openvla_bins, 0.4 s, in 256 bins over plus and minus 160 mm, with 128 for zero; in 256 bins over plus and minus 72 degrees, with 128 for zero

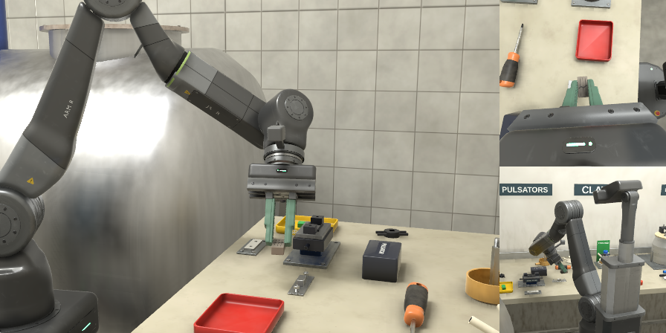R 47 114 943, -8 91 -40, -99 -3 13, 19. Camera 367, 0 -98 -18

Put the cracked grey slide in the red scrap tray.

95 153 58 129 123 127 0
